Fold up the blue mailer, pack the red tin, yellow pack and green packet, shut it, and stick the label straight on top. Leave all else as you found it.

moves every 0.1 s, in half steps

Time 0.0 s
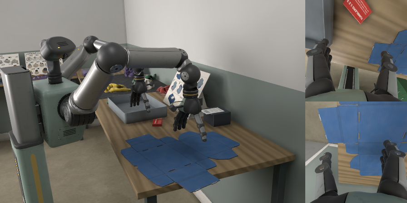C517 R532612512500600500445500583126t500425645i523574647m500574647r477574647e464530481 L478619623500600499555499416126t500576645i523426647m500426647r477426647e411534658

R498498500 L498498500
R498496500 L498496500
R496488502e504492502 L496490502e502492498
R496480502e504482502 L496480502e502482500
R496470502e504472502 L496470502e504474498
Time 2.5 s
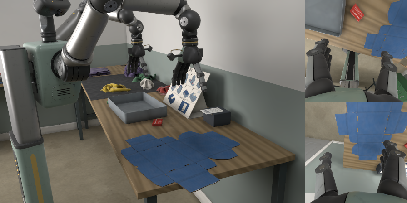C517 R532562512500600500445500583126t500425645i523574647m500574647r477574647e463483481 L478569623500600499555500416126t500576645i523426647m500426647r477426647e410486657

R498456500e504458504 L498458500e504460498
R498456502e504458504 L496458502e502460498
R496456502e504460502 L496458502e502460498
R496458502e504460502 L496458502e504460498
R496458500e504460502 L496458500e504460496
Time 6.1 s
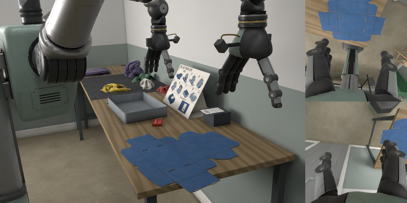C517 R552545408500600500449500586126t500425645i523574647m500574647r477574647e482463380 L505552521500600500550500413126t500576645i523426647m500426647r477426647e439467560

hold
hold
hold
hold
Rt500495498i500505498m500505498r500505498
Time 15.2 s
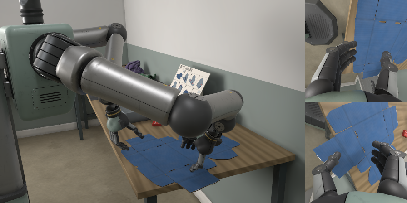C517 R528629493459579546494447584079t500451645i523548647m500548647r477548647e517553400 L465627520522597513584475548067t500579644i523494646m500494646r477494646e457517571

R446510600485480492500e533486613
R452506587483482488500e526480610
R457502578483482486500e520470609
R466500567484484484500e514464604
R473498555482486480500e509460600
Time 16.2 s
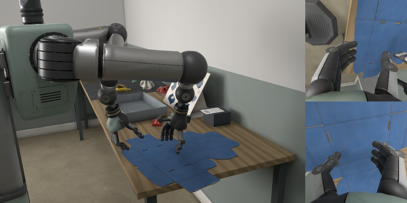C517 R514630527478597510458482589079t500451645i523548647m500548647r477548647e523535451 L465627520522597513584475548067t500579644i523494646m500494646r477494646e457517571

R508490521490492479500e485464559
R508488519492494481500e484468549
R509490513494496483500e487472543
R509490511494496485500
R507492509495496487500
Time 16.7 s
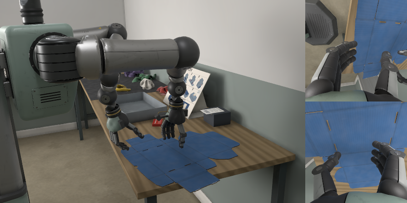C517 R517628531495600502451496587079t500451645i523548647m500548647r477548647e519527463 L465627520522597513584475548067t500579644i523494646m500494646r477494646e457517571

R506492505497498490500
R504494502499498494500
Re495490509
R498498500500500498500
hold
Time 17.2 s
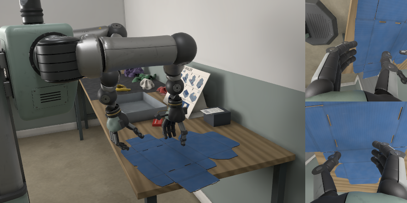C517 R519627532500600500450500587079t500451645i523548647m500548647r477548647e518524466 L465627520522597513584475548067t500579644i523494646m500494646r477494646e457517571

hold
hold
R500534498 L498530502
R500570496 L496560504
R498574496 L494568503
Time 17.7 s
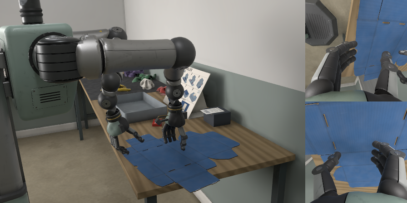C517 R519635532500600500450500587079t500451645i523548647m500548647r477548647e517529467 L465634521522597513584475548067t500579644i523494646m500494646r477494646e457522571

R500558498 L496562502
R498542500 L496552500
R496530500 L494540499e498528498
R496522498 L496522500
R498518498
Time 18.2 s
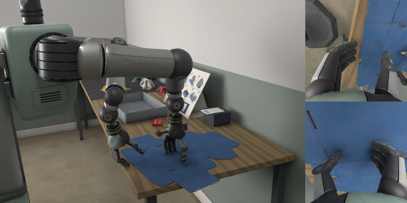C517 R519646532500600500450500587079t500451645i523547646m500547647r477547647e515537468 L464647521522597513584474548067t500579644i523494646m500494646r477494646e457532570

R500516498
L500500500
hold
hold
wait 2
R500520496t500501500
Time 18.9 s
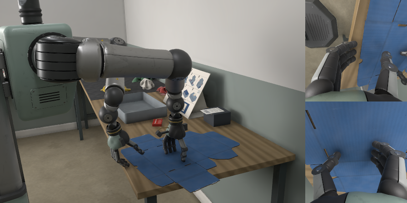C517 R519646532500600501450499587079t500450645i523547646m500547646r477547646e515537468 L464647521522597513584474548067t500579644i523494646m500494646r477494646e457532570

R500526496r500502500
Ri500502501m500502501
hold
hold
L502504502
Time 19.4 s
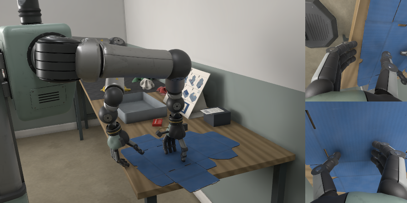C517 R519646532499600501450499587079t500450644i523547646m500547646r477547646e515537468 L464647521522597513584474548067t500579644i523494646m500494646r477494646e457532571

Rm500502501r500502501 L500508502
Rt500501501i500502501 L500506500
hold
Rm500503501r500503501 Lr500499501
Li500499501m500498501r500498501
Ri500503501r500503500 Lr500497501
Rt500501501 L500506502i500498501m500497502r500496502
L500512502i500497501
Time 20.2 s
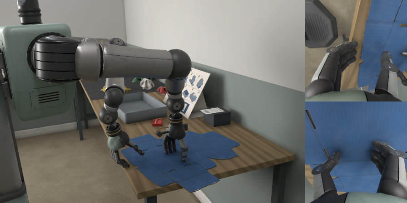C517 R519646532499600501450498587079t500451645i523547647m500547647r477548647e515537468 L464648521522597513584474548066t500579644i523495645m500495645r477495645e457533571

Rm500503500r500503500
L502510502i500498501m500498501r500498501
Rr500501500 Li500496502m500496502r500496502
Li500495502m500494502r500494502
Li500493503m500492503r500492503
Rr500500501 L511506507i500491504m500490504r500490504
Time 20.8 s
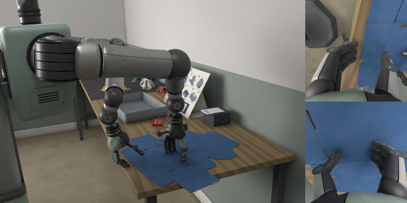C517 R519646532499600501450499587079t500451645i523547647m500547647r477549647e515537469 L464648521522597513584474548066t500579644i523495645m500495644r477495644e457533571

Rr500499500 L519504512i500491504m500489504
L524504515
L524504517
Rm500504500 L519506512
Ri500503500 L509508507
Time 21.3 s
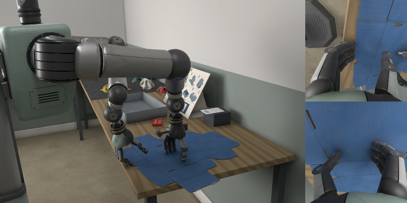C517 R519646532499600501450499587079t500451645i523547647m500547647r477549647e515537469 L468647523522597512584475548073t500579644i523489647m500487647r477488647e455531573

Rr500498500
hold
hold
Ri500504501r500497500 L498500500
Rt500501500 L494492499
Rm500504501 L494484497i500510496m500500501r500511496
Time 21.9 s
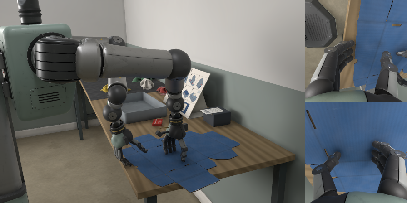C517 R519646532499600501450499587079t500451645i523547646m500547646r477549646e515537469 L468646523522597513584475548076t500579644i523487648m500485648r477487648e456531573

L502476500i500508497m500502500r500510497
Rr500496501 L507470505r500507497
L513466508i500501500r500501500
L519464510r500499500
L520466514
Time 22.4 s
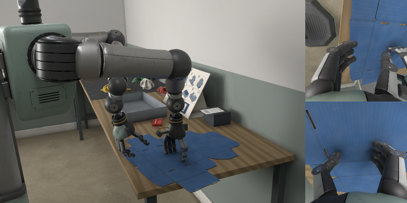C517 R519646532499600501450499587079t500451645i523547647m500548647r477547647e515537468 L471637525522597513584474548074t500579644i523494646m500487648r477495645e455524575

L526470517
Rt500500501 L522476517
L489490509505500493500e505486491
L456504499510500487500
L448526494505500491500
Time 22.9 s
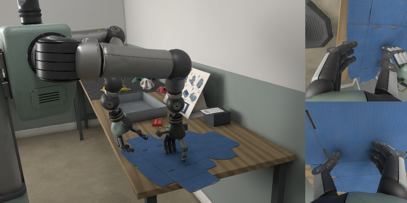C517 R519646532499600501450499587079t500450645i523547647m500547647r477547647e515537468 L468634526528595516582468547074t500579644i523494646m500487648r477495645e455520574

Rr500499500 L462546496
Rt500501500i500505501 L473556503500500502500
L481554506498500504500e484556516
L504536517e471544539
L525512529500500500500e471516541
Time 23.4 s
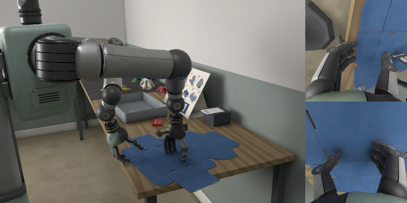C517 R519646532499600501450498586079t500451645i523547647m500548647r477547647e515537468 L464646529527595516582469547074t500578644i523494646m500487648r477495645e453533576

L535484530505500491500
L537462526510500483500
Ri500505500m500505500 L543454525508500487500
L551458528
Rt500500501r500499500 L558472535
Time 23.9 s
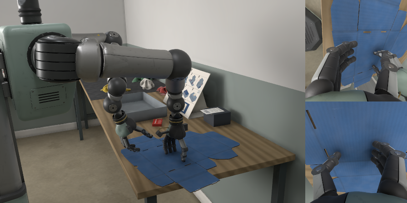C517 R519646532499600501450499586079t500451645i523548646m500548647r477547646e515537468 L476636536535592520579460546074t500578644i523494646m500487648r477495645e451526581

R498526498 L560488537
L553506532e490490517
L547516528
L536522520
Rr500500501 L526522515
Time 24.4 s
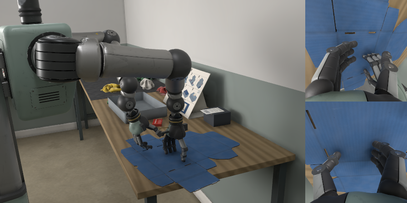C517 R519646532499600501450499587079t500451645i523547646m500548646r477547646e515537469 L489639544535592520579460546074t500578644i523494646m500487648r477495645e448524584

Ri500505501 L513514510
hold
hold
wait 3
Rm500502500r500501500 L502502500
L504502500
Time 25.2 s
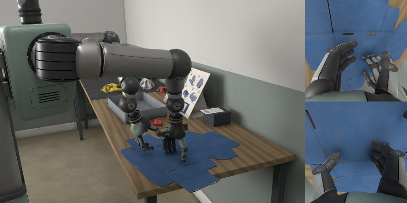C517 R519646532499600501450499587081t500451645i523547647m500550647r477547647e515537468 L490640545535591520579460546074t500578644i523494646m500487648r477495645e448526585

Rm500501500
Ri500506501
Rr500502501
Rm500500501
L485500488500500502500
Rm500499500r500502500 L462500465497500506500
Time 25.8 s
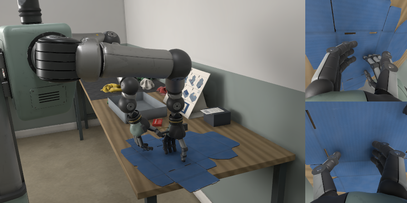C517 R519646532499600501450499587081t500451645i523547647m500549647r477547647e515537468 L488640543534592520580461546074t500578644i523494646m500487648r477495645e448526584

L445500449495500507500
Ri500507500r500503500 L440500445495500509500
Rm500498500 L440502447495500509500e519510474
L440502447495500509500e522508468
Rm500497500 L442504447495500509500
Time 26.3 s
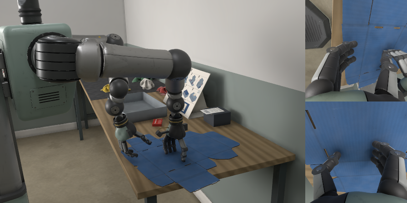C517 R519646532499600501450499587081t500451645i523547646m500550647r477547647e515537469 L471640527526595515583470547074t500578644i523494646m500487648r477495645e453529578

L447508452495500509500
Rr500503500 L462516465495500507500
Rm500497500 L482524484
Rm500497500r500504500 L496528498
L502528502
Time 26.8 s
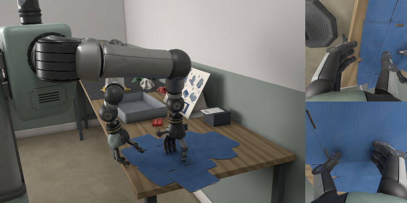C517 R519646532499600501450499587080t500451645i523547646m500548646r477547646e515537469 L464646521522597513584474548074t500578644i523494646m500487648r477495645e455535573

Rm500496501 L502520502
Lr500499500
Ri500507501r500504501
hold
hold
Rr500502500 L509504507
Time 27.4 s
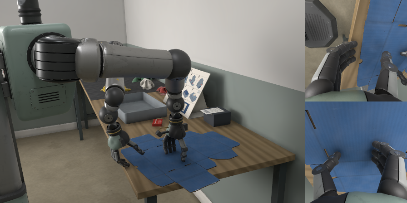C517 R519646532499600501450499587080t500451645i523547647m500548647r477549647e515537469 L464647521522597513584474548070t500578644i523494646m500491646r477494645e454536574

Rr500501500 L517504510
L521504512
L521504512
Rt500501500i500508500 L515504508
Rm500497500
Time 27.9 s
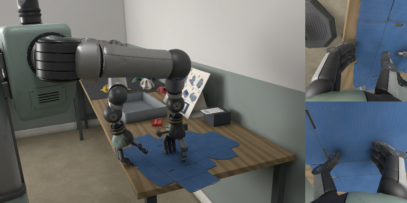C517 R519646532499600501450499587080t500451645i523547647m500548647r477549647e515537469 L468647523522597513584474548070t500578644i523494646m500491646r477494645e454535575

Rr500501500
Rr500500501
Rr500499500 Li500499499
L498506500
L496508500
L500508502
